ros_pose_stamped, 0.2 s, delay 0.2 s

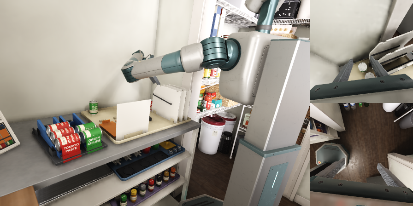R 278 -498 142, 0 0 -100, 0 -100 0, 128. L 723 182 219, 5 -65 -76, -100 -8 0, 66. Base. Camera -527 752 467, 87 -40 -29, -39 -92 10
right_pose: {position: {x: 0.2780, y: -0.4982, z: 0.1422}, orientation: {x: -1.000, y: 0.000, z: 0.001, w: 0.001}}
right_gripper: {position: 0.1280}
left_pose: {position: {x: 0.7228, y: 0.1820, z: 0.2194}, orientation: {x: 0.690, y: -0.634, z: 0.256, w: 0.237}}
left_gripper: {position: 0.0661}
base: {forward: 0.0000, left: 0.0000, turn_left: 0.000}

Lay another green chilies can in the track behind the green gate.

right_pose: {position: {x: 0.2781, y: -0.4980, z: 0.1422}, orientation: {x: -1.000, y: 0.000, z: 0.001, w: 0.001}}
left_pose: {position: {x: 0.7278, y: 0.1743, z: 0.1346}, orientation: {x: 0.691, y: -0.634, z: 0.258, w: 0.235}}
base: {forward: 0.0000, left: -0.0001, turn_left: 0.000}
